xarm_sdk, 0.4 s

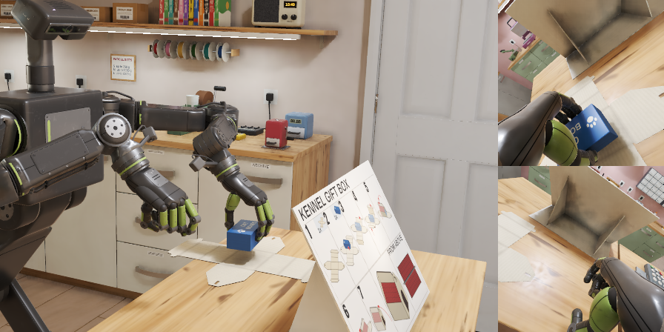R 482 -193 134, 1 13 -99, 100 -2 0, 29, tips 16 17 107, 16 77 107, 6 44 75, -10 40 66, -22 39 60. L 523 85 64, 1 0 -100, -100 0 -1, 53, tips 15 -8 124, 21 -76 125, 4 -75 125, -12 -74 121, -27 -73 109. Base. Camera 1067 -1198 529, -38 90 -22, 92 40 3
right.set_servo_cartesian([482.3, -192.5, 133.8, 179.8, -7.5, 89.0])
right.set_gripper_position(257)
right.move_thumb(15.7, 16.6, 106.8)
right.move_index(16.3, 77.4, 107.0)
right.move_middle(6.2, 43.8, 74.6)
right.move_ring(-9.7, 39.9, 66.4)
right.move_little(-21.6, 39.3, 59.8)
left.set_servo_cartesian([523.1, 84.6, 64.2, -179.6, 0.0, -89.8])
left.set_gripper_position(465)
left.move_thumb(15.2, -8.2, 124.4)
left.move_index(21.3, -76.3, 125.4)
left.move_middle(4.4, -75.2, 125.4)
left.move_ring(-12.5, -73.8, 121.3)
left.move_little(-27.1, -73.2, 109.3)
base.move(0.0, 0.0, 0.0)

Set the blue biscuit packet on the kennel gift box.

right.set_servo_cartesian([484.5, -192.6, 132.4, 180.2, -7.6, 89.0])
right.set_gripper_position(258)
right.move_thumb(15.6, 16.4, 106.7)
right.move_index(16.3, 77.4, 106.9)
right.move_ring(-9.7, 39.9, 66.5)
right.move_little(-21.3, 39.5, 60.0)
left.set_servo_cartesian([525.2, 84.4, 62.9, -179.9, 0.0, -89.8])
left.set_gripper_position(333)
left.move_thumb(14.7, -27.4, 122.4)
left.move_index(20.9, -66.1, 123.2)
left.move_middle(3.9, -69.0, 123.4)
left.move_ring(-12.3, -70.9, 120.7)
left.move_little(-27.7, -73.7, 109.3)
base.move(2.3, -0.1, 0.0)
